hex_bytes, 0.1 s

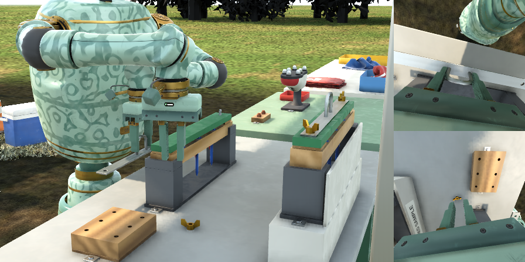R -49 299 1001, 0 100 1, -98 0 18, 20. L -149 376 1349, -1 100 0, 42 1 91, 57. Base. Camera 486, 0 24 97, 100 0 0

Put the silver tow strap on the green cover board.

800800800800800800D0E75E85671F800800800924800800800
